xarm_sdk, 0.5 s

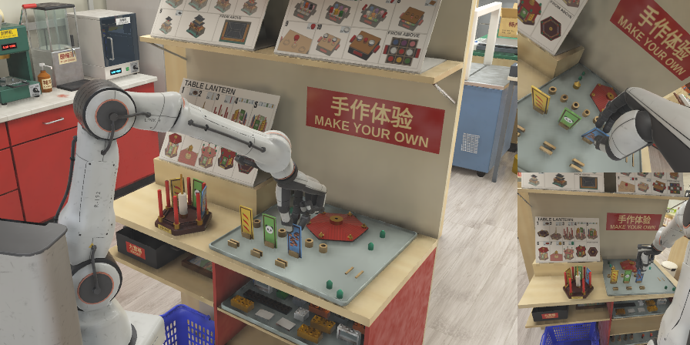R 499 -366 109, -1 1 -100, 90 -43 -1, 15, tips 21 49 176, 34 84 178, 9 85 178, -14 57 93, -30 56 85. Base. Camera -814 -572 831, 90 21 -39, 22 -97 0
arm.set_servo_cartesian([499.1, -366.0, 108.7, -179.3, -0.4, 64.7])
arm.set_gripper_position(92)
arm.move_thumb(21.3, 48.7, 176.3)
arm.move_index(34.1, 84.4, 177.6)
arm.move_middle(8.7, 84.9, 177.6)
arm.move_ring(-14.2, 57.3, 93.4)
arm.move_little(-30.1, 55.5, 84.7)
base.move(0.0, 0.0, 0.0)

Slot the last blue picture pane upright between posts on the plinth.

arm.set_servo_cartesian([499.2, -366.1, 109.3, -179.4, -0.3, 64.7])
arm.set_gripper_position(32)
arm.move_thumb(21.4, 53.8, 176.3)
arm.move_index(34.1, 79.4, 177.7)
arm.move_middle(8.7, 79.2, 177.7)
arm.move_ring(-13.9, 57.6, 93.0)
arm.move_little(-30.4, 55.5, 84.6)
base.move(-0.1, -0.1, 0.0)
